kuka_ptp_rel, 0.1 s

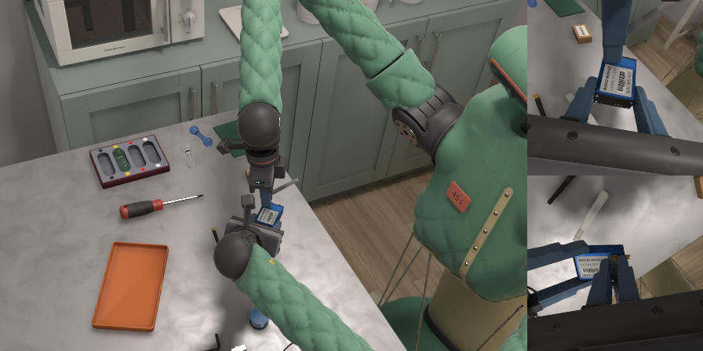R joints -24 129 33 131 127 -69 94, 531 -268 130, -10 9 -99, -67 -74 0, 9. L joints 92 17 -89 100 -32 66 -74, 560 -230 104, -70 -51 -50, -58 81 -1, 45. Torso joints 534. Camera 1140 473 1164, -44 -55 -71, -81 58 6

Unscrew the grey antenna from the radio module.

R: PTP_REL {A1 -1.66, A2 -0.29, A3 2.19, A4 -0.16, A5 -0.94, A6 -2.29, A7 -11.29}
R: GRIP(0.0)
L: GRIP(35.1)
